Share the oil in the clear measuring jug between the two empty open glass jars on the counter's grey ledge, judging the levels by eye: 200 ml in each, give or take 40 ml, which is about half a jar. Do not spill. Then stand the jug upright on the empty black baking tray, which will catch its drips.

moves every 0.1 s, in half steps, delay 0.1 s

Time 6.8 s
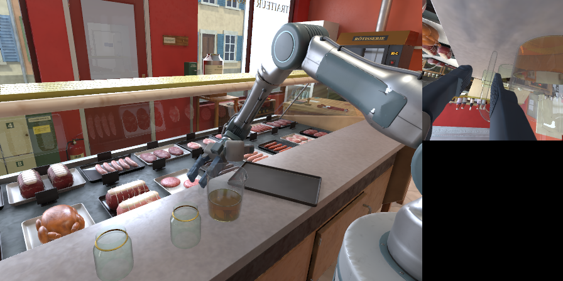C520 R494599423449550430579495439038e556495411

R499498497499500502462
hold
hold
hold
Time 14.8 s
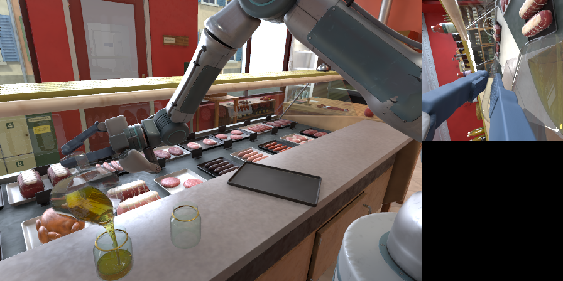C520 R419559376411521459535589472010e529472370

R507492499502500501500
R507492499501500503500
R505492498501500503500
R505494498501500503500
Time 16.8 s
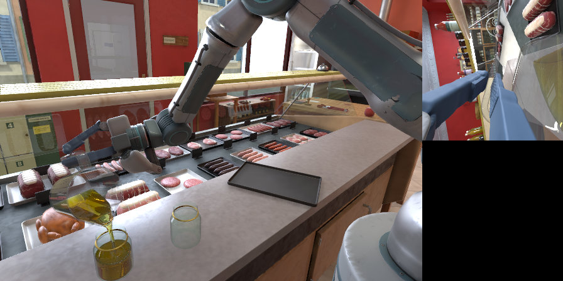C520 R419559376412522459535589472010e529472370

R483526515484502481500
R486524514484502481500
R488518513488502482500
R494510510490502487500
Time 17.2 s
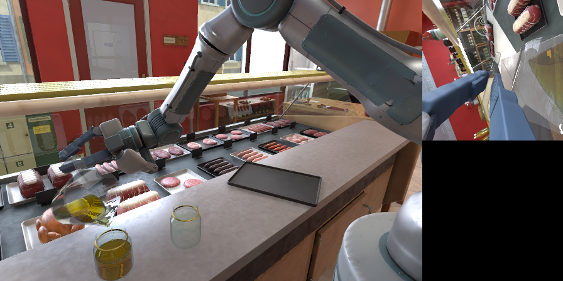C520 R415565379415530456547580462010e526476372

R498508506493500491500
hold
hold
hold
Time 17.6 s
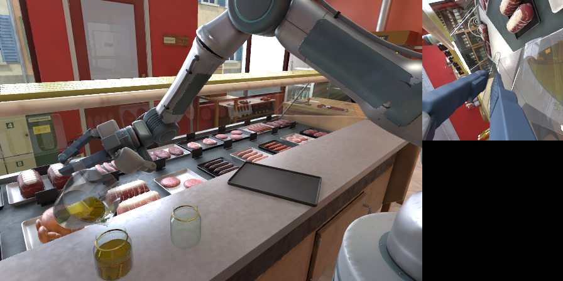C520 R414567380416532455550577460010e526478373

hold
hold
hold
hold
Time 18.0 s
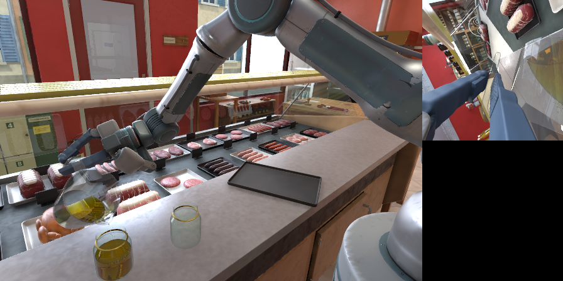C520 R414567380416532456550577460010e526478373

R503496499498500499500
hold
hold
R504494500
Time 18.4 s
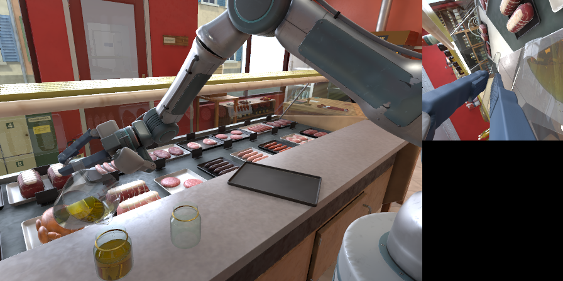C520 R414567380416532455550576460010e526478373

hold
hold
hold
hold
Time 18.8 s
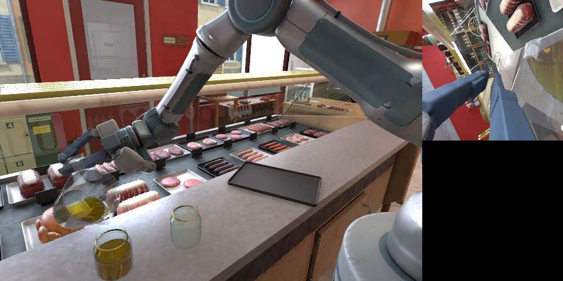C520 R414567380416532455550576460010e526478373

hold
hold
hold
hold
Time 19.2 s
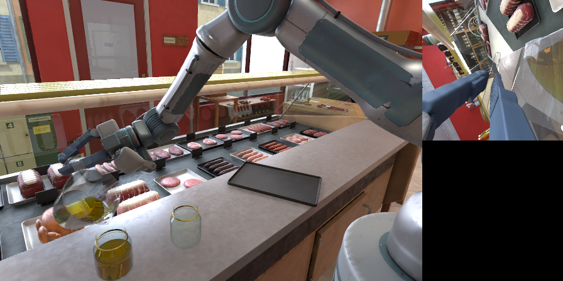C520 R414567380416532455550576460010e526478373

R508492506
R515490511
R528484522
R537482530
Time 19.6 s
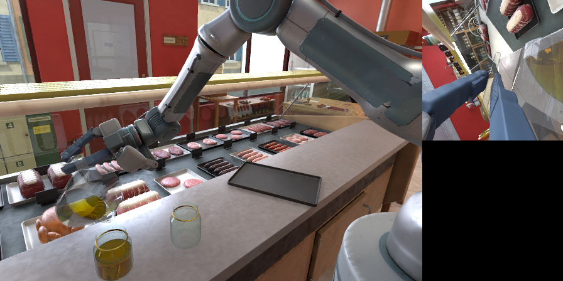C520 R418565383416532456550576459010e527477374

R552480541
R565484546
R575488548503500503500
R579492543
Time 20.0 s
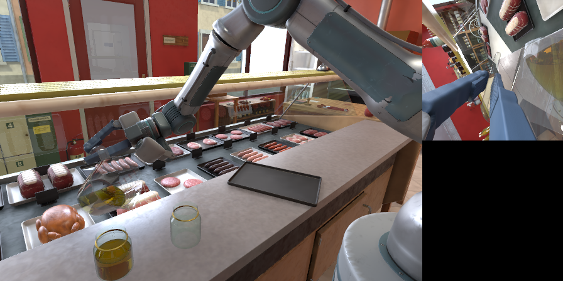C520 R429563391416531456550577460010e535473379

R581496540502500505500
R580498537504498506500
R573500532504498506500
R562500528503500503500
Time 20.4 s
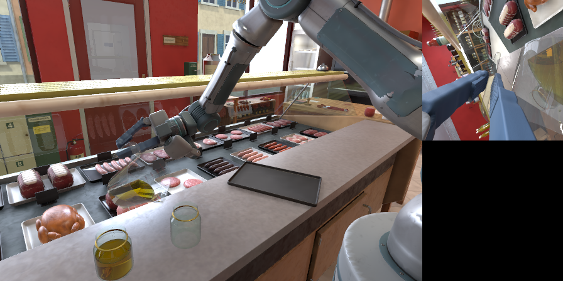C520 R446563400415529457546580463010e543470384

R550500521501500503500
R539500516501500503500
R526500511
R517500507
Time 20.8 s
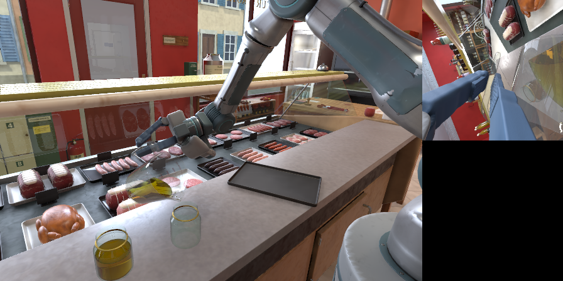C520 R453564403414528457545581463010e547470387

hold
R504496500
hold
hold
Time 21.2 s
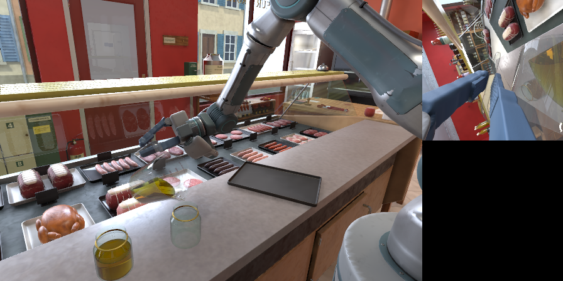C520 R454564404414528457545581463010e547470388

hold
hold
R501496498
hold
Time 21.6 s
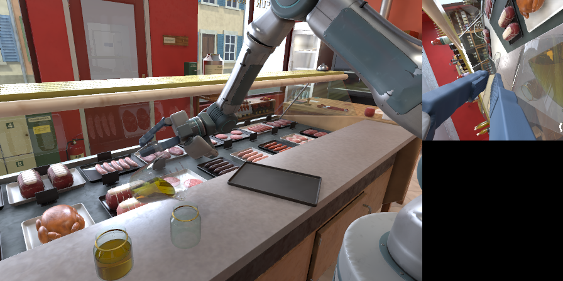C520 R454564404414528457545581463010e547470388

R501498498
hold
hold
hold
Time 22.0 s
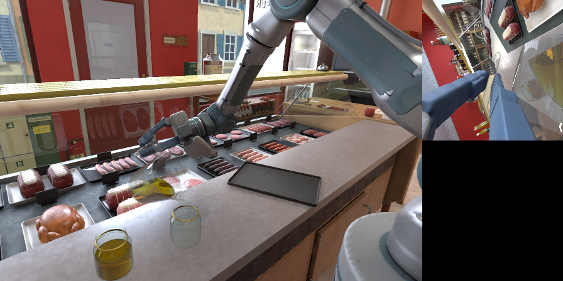C520 R454564404414528457545581463010e547470388

hold
hold
hold
hold
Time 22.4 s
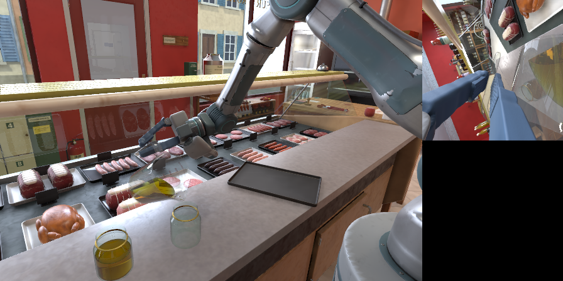C520 R454564404414528457545581463010e547470388

hold
hold
hold
hold
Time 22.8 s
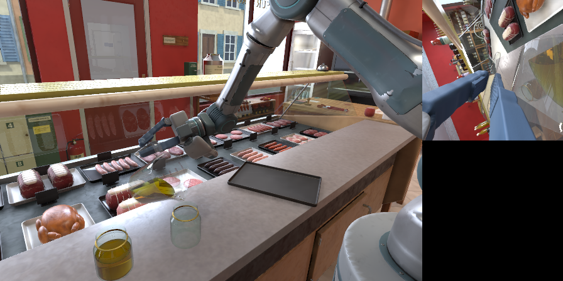C520 R454564404414528457545581463010e547470388

R508486492506500507500
R513476488512500513500
R517472485513500516500
R517474485511500515500
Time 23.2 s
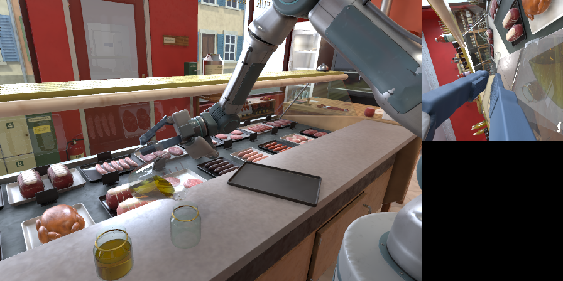C520 R455561402412524459538587469010e548467386

R516476487509500515500
R515480489508500512500
R513484490507498509500
R511486489505498509500
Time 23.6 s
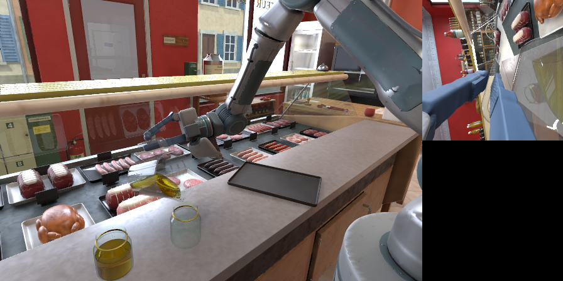C520 R458557400410519460530592475010e550465385

R508488492504500506500
R507490494504500506500
R507490494
R509490495503500503500
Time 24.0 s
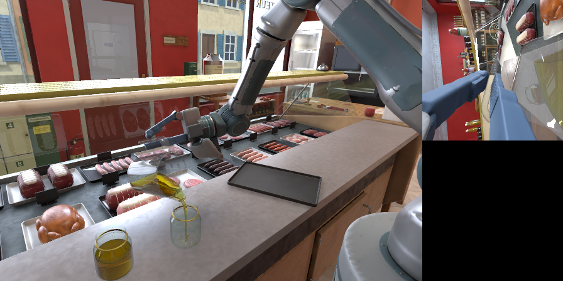C520 R459556399409516461526594477010e551465385

R509490495505500504500
R508490492504500506500
R508492492504500506500
R507492494504500506500
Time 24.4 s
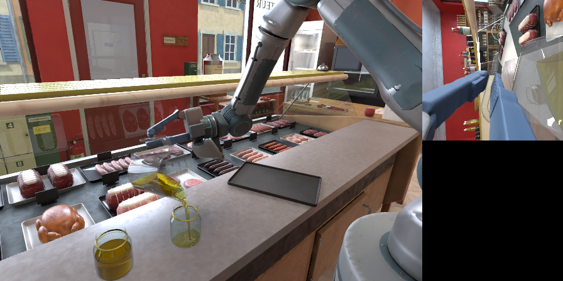C520 R461555398409514461523595480010e551464385

R507490494
R507490494503500503500
R509490493504500506500
R509490493504500506500
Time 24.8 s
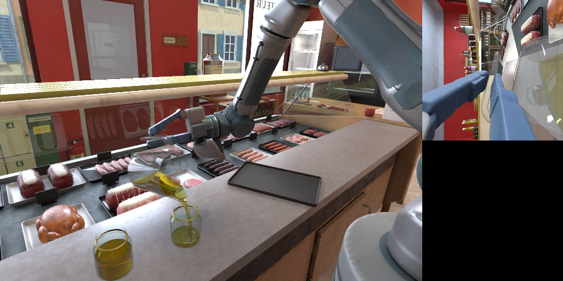C520 R462553397408512462520596482010e552463384

R509490493504500506500
R509490493506498507500
R509490493506498507500
R510490491504500506500
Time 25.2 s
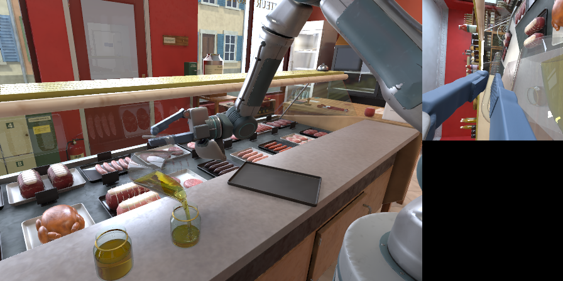C520 R463552396408509462515598486010e552463384

R510488491504500506500
R513488490505500509500
R513488490507500509500
R515488489507500509500
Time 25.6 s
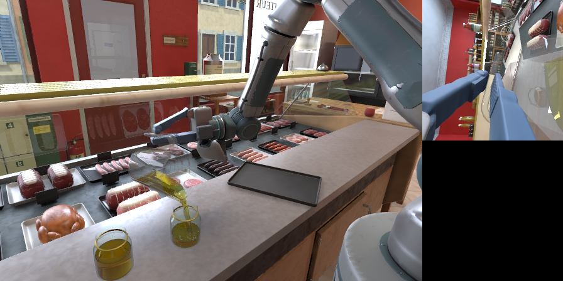C520 R465550394407505462510599490010e553462384

R516488487509500510500
R516488487508500512500
R517488485508500512500
R517488485508498512500
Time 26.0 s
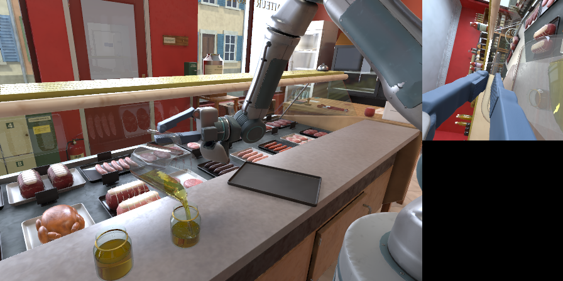C520 R468548392407500463502600496009e554462384

R516488487509498510500
R516490487507500509500
R515492489507500509500
R513492490507500509500
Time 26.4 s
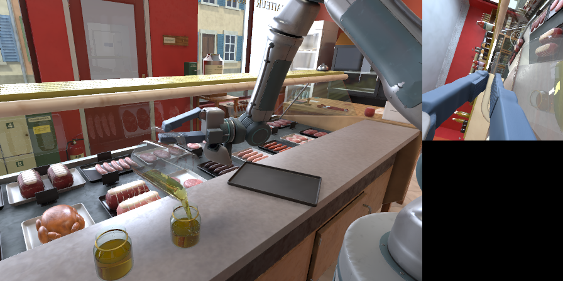C520 R472547390407496463494600502009e555462384

R510494491
R508494492503500503500
hold
R503496497501500503500
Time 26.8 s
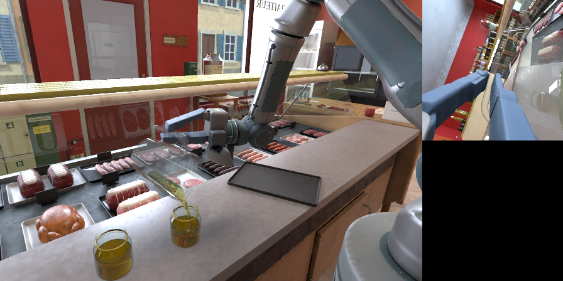C520 R473546389407494463492600504009e555462384

hold
hold
R501498498
hold
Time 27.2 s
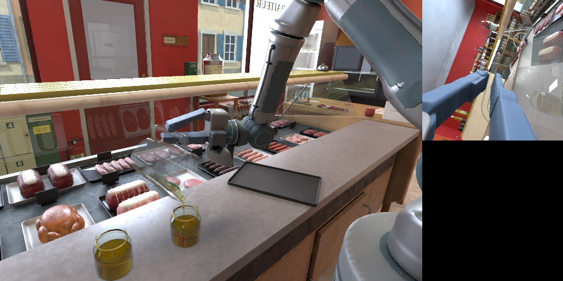C520 R473546389407494463492600504009e555462385

hold
hold
hold
hold
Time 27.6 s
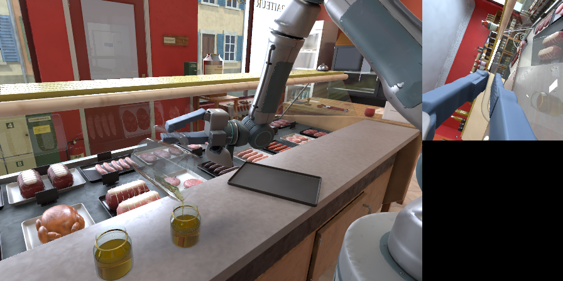C520 R473546389407494463492600504009e555462385

hold
hold
hold
hold
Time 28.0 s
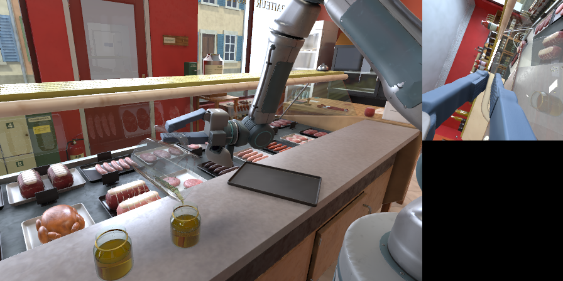C520 R473546389407494463492600504009e555462385

hold
hold
hold
hold
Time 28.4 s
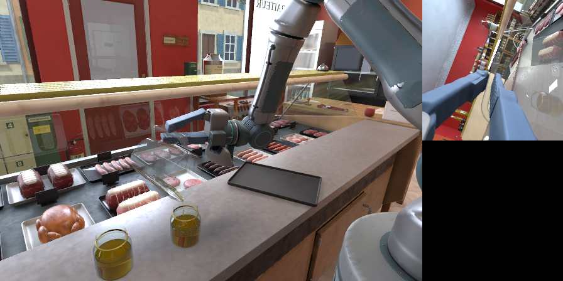C520 R473546389407494463492600504009e555462385

hold
hold
hold
hold
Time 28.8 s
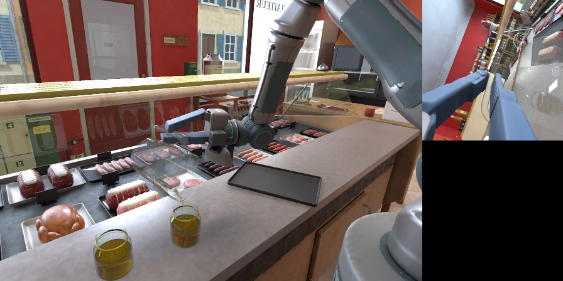C520 R473546389407494463492600504009e555462385

hold
R494500504499500497500
R487502510496500494500
R479508515490500487500
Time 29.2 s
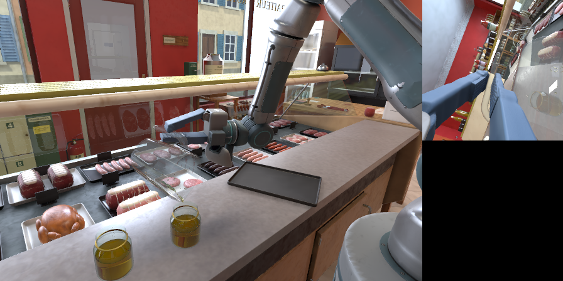C520 R471547390407496462495600501009e554462385

R475514520485500479500
R469518524481500473500
R466522525479502472500
R465528527478502469500
